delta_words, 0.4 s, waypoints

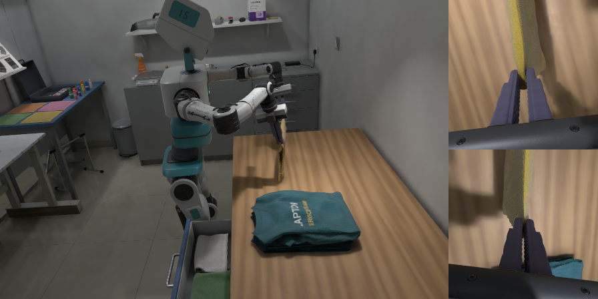R 189 678 1411, 24 97 7, 94 -22 -26, 4. L 245 678 1673, 13 95 -27, -96 19 22, 11. Base. Camera 1697, -4 44 90, 100 9 0

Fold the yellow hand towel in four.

R left 18 up 23 near 14 tipnear 1 cw 10 tipright 3 close 4 L right 33 up 24 near 32 tipnear 5 cw 10 tipright 3 close 5
